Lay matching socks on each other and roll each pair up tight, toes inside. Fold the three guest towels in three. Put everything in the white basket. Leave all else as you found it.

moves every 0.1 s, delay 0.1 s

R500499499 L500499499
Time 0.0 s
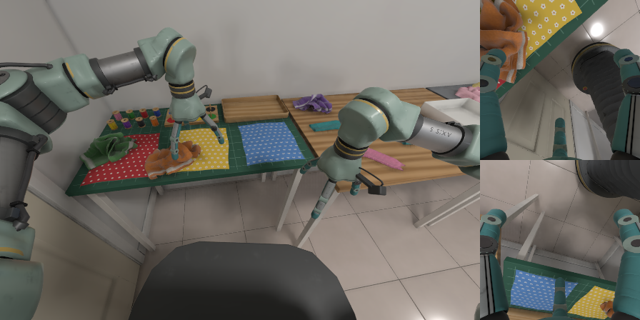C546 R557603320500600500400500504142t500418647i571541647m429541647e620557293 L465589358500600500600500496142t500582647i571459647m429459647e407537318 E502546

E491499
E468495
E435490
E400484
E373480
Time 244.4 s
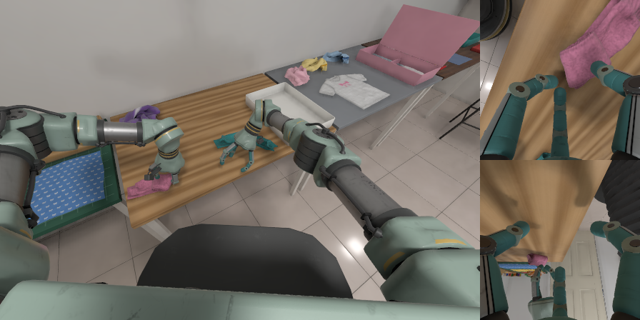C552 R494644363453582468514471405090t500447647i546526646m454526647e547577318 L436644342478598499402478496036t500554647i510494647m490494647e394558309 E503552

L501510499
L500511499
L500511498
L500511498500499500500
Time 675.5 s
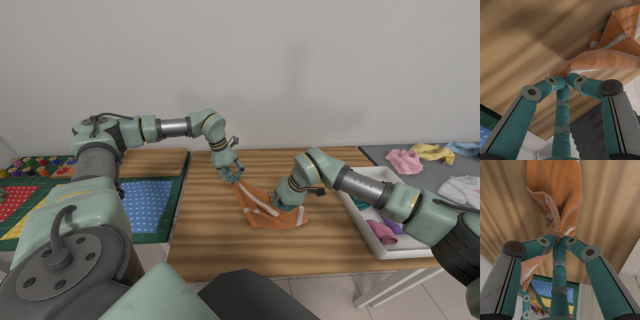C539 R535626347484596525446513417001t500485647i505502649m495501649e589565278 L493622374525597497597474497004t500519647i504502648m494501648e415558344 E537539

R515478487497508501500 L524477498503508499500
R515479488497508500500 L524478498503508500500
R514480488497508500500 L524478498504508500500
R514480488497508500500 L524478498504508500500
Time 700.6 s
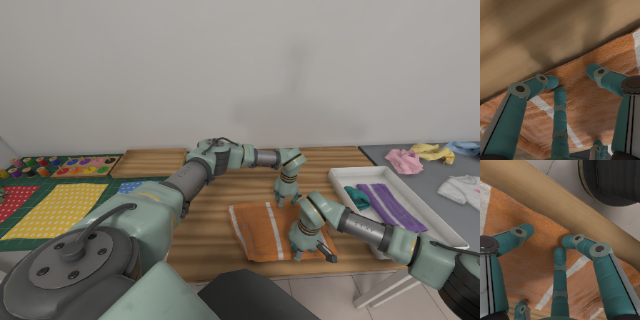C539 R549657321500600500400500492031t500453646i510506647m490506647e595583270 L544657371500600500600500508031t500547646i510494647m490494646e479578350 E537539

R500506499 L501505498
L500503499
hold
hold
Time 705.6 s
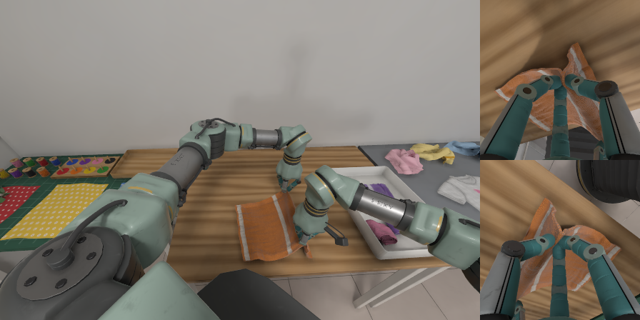C539 R549635322499600500400499491002t500484647i506502648m497500648e598569272 L544635373500600500600500509002t500516647i507499648m497499648e477565354 E537539

R498469504 L499468504
R498468504 L499468504
R498468504 L499468504
R498468505 L499468504
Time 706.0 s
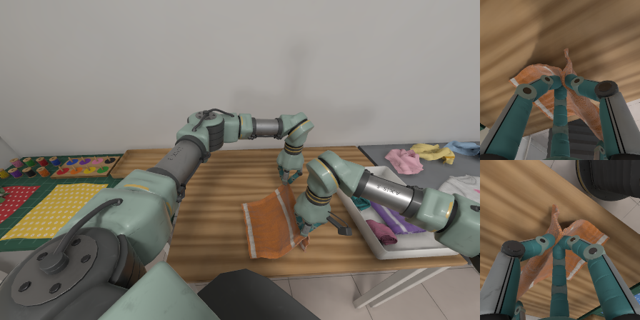C539 R548625324500600500400500492002t500484647i506502648m497500648e597563273 L544625374500600500600500507002t500516647i507499648m497499648e476559354 E537539

R498469504 L499468505
R498469505 L499468505500501501500
R498469504500501500500 L499468505
R498469504 L499468504
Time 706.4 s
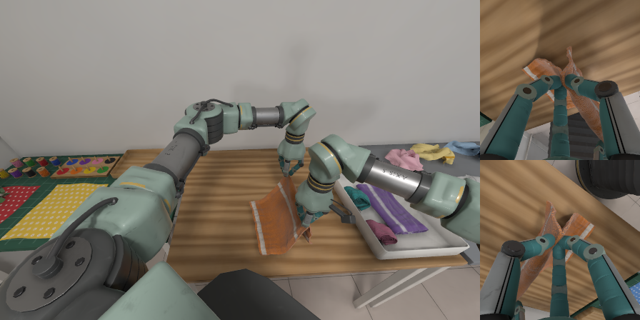C539 R547616326499600500400499492002t500484647i506502648m497500648e596556275 L544616376500600500600500507002t500516647i507499648m497499648e476553354 E537539

R499468504 L499468504
R498469504 L499468504
R498468505 L498469504
R498469505 L498469504
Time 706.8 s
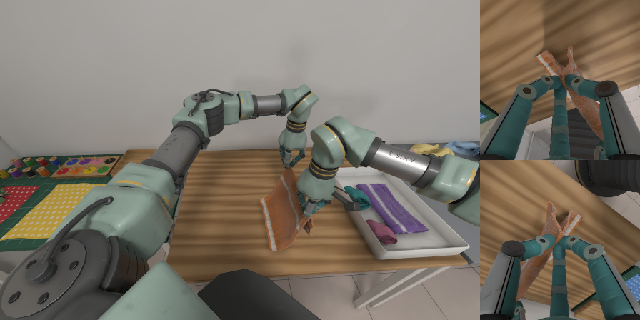C539 R547607328500600499400500493002t500484647i507502648m497500648e594549275 L544607378500600500600500507002t500516647i507499648m497499648e477547354 E537539

R498468504 L498469504500501500500
R498469504501501500500 L499468505
R498469504 L499468504
R498469504 L499468504
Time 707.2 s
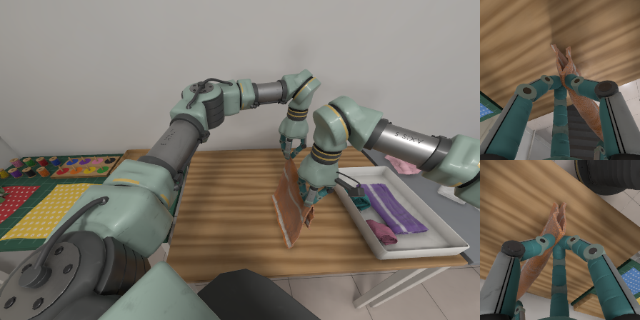C539 R546598330500600500400499493002t500484647i507502648m497500648e592543276 L543598380500600500600500506002t500516647i507499648m497499648e478541353 E537539

R498469505500501500500 L498468504
R497468505 L498469505
R497469505 L498469505
R498470504 L498471504500501500500
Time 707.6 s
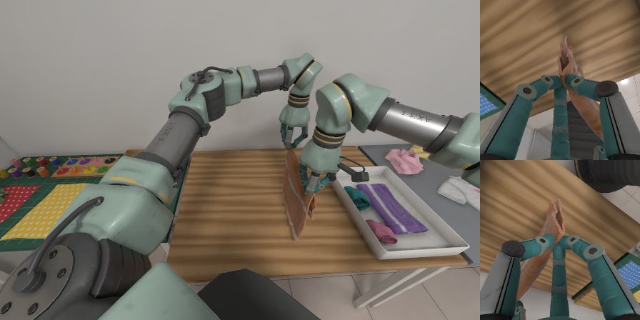C539 R545588332499600500400499494002t500484647i507502648m497500648e590536276 L543588382500600500600500506002t500516647i507499648m497499648e479535352 E537539

R498473504 L498472504
R499477503 L499477502
R499481502 L499481502
L500487500
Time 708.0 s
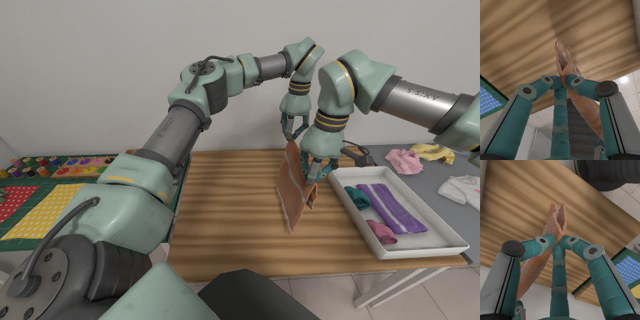C539 R545580334500600500400499494002t500484647i507502648m497500648e586530277 L542580384500600500600500505002t500516647i507499648m497499648e480530350 E537539

hold
hold
R500498498
hold
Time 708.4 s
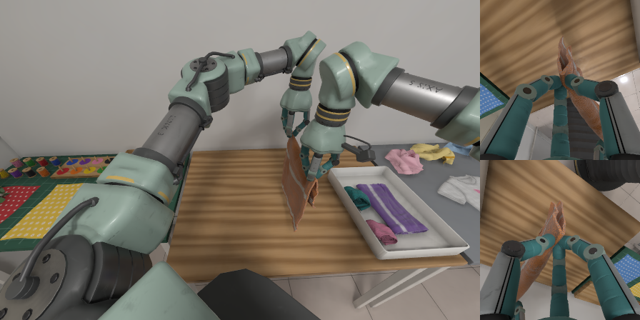C539 R545578334499600500400499494002t500484647i507502648m497500648e585528277 L542578384500600500600500505002t500516647i507499648m497499648e481529349 E537539

L499499498
hold
hold
hold
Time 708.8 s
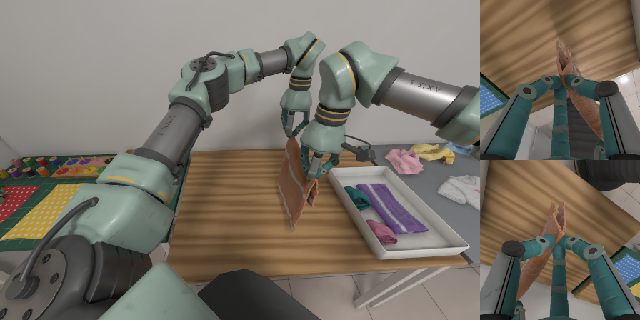C539 R545578334499600500400499494002t500484647i507502648m497500648e585528277 L542578384500600500600500505002t500516647i507499648m497499648e481529349 E537539

hold
hold
hold
hold
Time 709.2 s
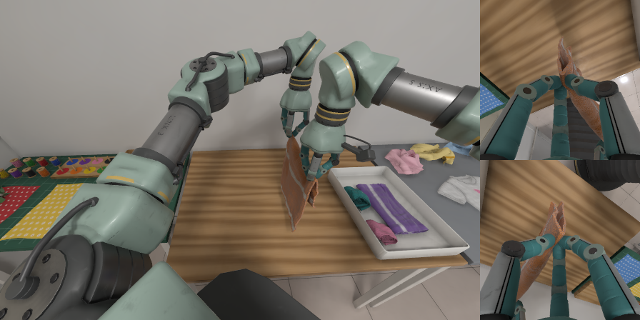C539 R545578334500600500400499494002t500484647i507502648m497500648e585528277 L542578384500600500600500505002t500516647i507499648m497499648e481529350 E537539

hold
hold
hold
hold
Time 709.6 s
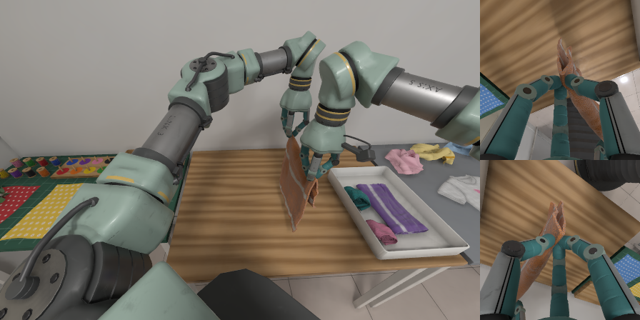C539 R545578334500600500400499494002t500484647i507502648m497500648e585528277 L542578384500600500600500505002t500516647i507499648m497499648e481529350 E537539

hold
hold
hold
hold
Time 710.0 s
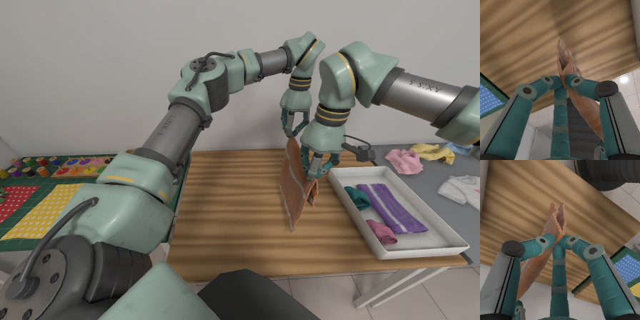C539 R545578334499600500400499494002t500484647i507502648m497500648e585528277 L542578384500600500600500505002t500516647i507499648m497499648e481529350 E537539

hold
hold
hold
hold
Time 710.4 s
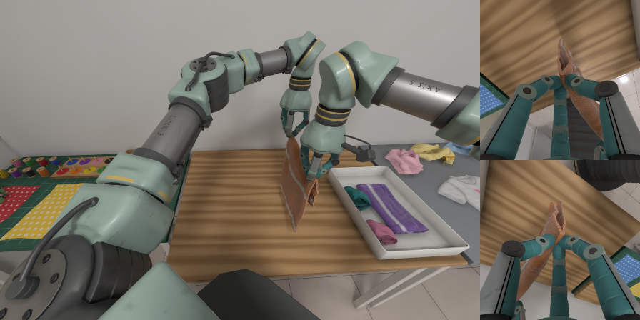C539 R545578334499600500400499494002t500484647i507502648m497500648e585528277 L542578384500600500600500505002t500516647i507499648m497499648e481529350 E537539

hold
hold
hold
hold
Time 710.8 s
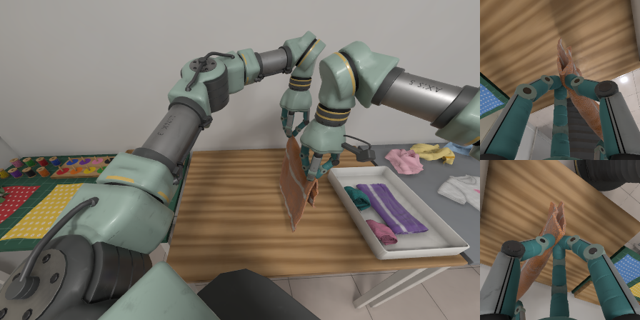C539 R545578334500600500400499494002t500484647i507502648m497500648e585528277 L542578384500600500600500505002t500516647i507499648m497499648e481529350 E537539

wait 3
B502498500
B506493500
B512485500
B518478500
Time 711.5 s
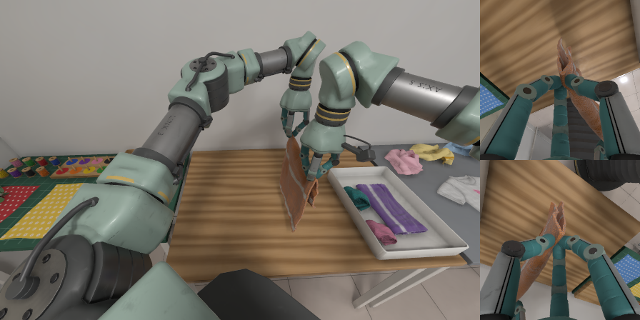C539 R545578334500600500400500494002t500484647i507502648m497500648e587528277 L543578384500600500600500505002t500516647i507499648m497499648e482529350 E537539

B524472500
B529467500
B533461500
B537456501
